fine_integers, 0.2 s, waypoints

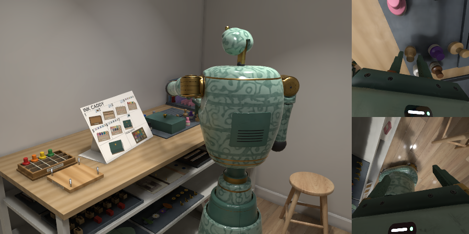R 351 -216 691, 0 0 -100, 0 -100 0, 110. L 575 104 898, 0 0 -100, 97 25 0, 36. Base. Camera -1432 483 1573, 94 -11 -32, -11 -99 2
35078,-21571,69087,31408,-4,-55,11000,57471,10439,89790,-19193,-24861,-23,3623,0,0,0

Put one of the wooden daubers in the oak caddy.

35085,-21563,69084,31406,-4,-53,11000,57386,10470,89848,-19188,-24871,-27,23,22,-17,1
